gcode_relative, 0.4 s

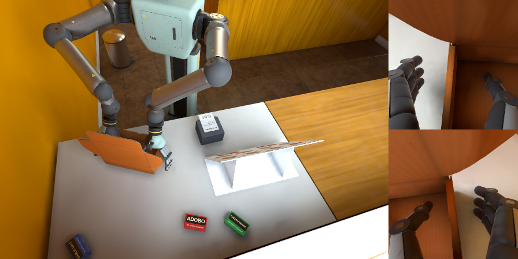R 662 -86 817, 59 3 -81, 4 -100 0, 75, tips 0 -47 145, 23 46 147, 0 46 147, -23 46 147. L 634 146 819, 57 15 -80, 12 -99 -10, 109, tips 0 64 145, 23 -63 147, 0 -62 147, -23 -64 147. Base. Camera 987 420 1713, -55 -15 -82, -32 95 4

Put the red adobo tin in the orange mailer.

T1 G91 G1 X0.9 Y0.6 Z16.1 A0.0 B0.1 C1.8 S76.1
T2 G91 G1 X1.3 Y1.3 Z16.1 A-2.6 B-0.3 C-0.5 S110.3
